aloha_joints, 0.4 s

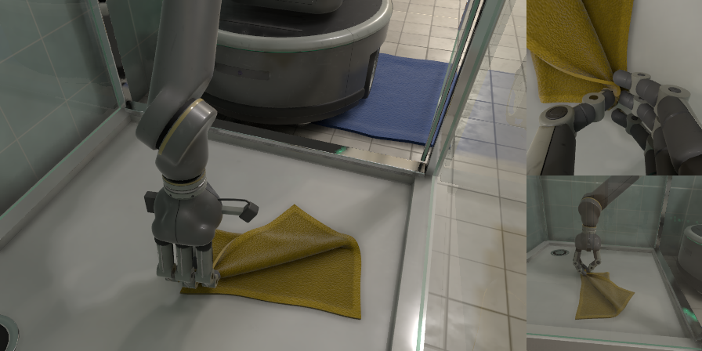R joints -6 66 5 66 -19 51 -11, 764 108 84, 8 1 -100, 98 17 8, 3, tips 0 -11 174, 30 7 176, 0 15 179, -30 7 176. Torso joints 80. Camera 1102 353 668, -68 -25 -68, -34 94 -1
[-0.107, 1.144, 0.081, 1.150, -0.339, 0.895, -0.201, 0.02, 0.000, -0.011, 0.174, 0.030, 0.007, 0.176, 0.000, 0.015, 0.179, -0.030, 0.007, 0.176, 0.080]

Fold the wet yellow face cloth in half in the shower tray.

[-0.105, 1.148, 0.082, 1.156, -0.336, 0.876, -0.196, 0.00, 0.000, -0.006, 0.172, 0.030, 0.007, 0.176, 0.000, 0.006, 0.176, -0.030, 0.007, 0.176, 0.080]
